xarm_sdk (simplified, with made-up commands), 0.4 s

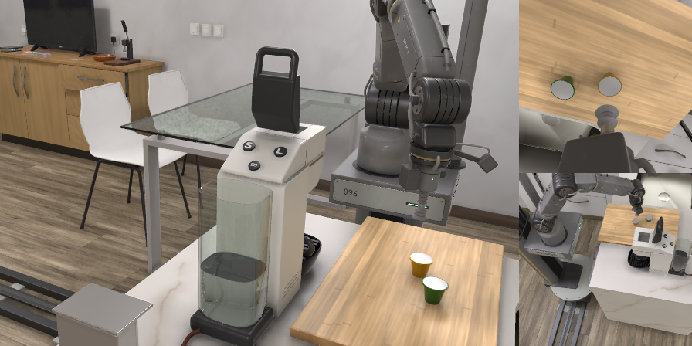R 534 152 130, 3 -1 -100, -85 -53 -1, 40. Camera 1377 226 489, -86 -38 -34, -42 91 4
arm.set_servo_cartesian([533.8, 151.6, 129.6, -179.2, -1.4, -57.9])
arm.set_gripper_position(850)

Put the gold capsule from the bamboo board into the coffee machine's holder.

arm.set_servo_cartesian([527.1, 162.4, 110.5, -180.1, -0.1, -61.1])
